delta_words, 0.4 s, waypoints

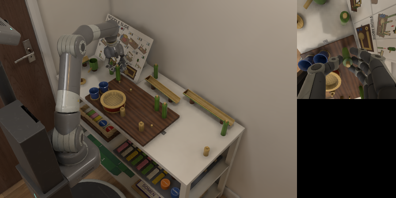R -190 1230 1470, 8 100 3, 92 -9 38, 23, tips 0 -22 175, 30 17 177, 0 24 178, -30 17 177. Base. Camera 1371, 0 71 70, 100 0 0

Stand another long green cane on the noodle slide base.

R right 5 down 5 near 2 tipaway 0 close 15t500502500i500501501m500494498r500501500 B500500500
